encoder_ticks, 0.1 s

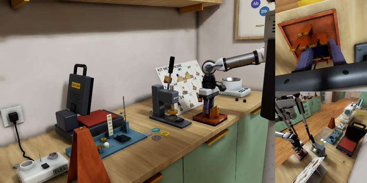R joints 59 98 -100 116 -87 78 -152, 682 -19 60, 0 0 -100, -46 89 0, 35. Torso joints 634. Camera -248 562 446, 95 -22 -24, -24 -97 -7
2720,3163,911,3363,1058,2932,319,35,634

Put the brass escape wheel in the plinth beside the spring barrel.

2723,3174,926,3365,1074,2941,317,35,634
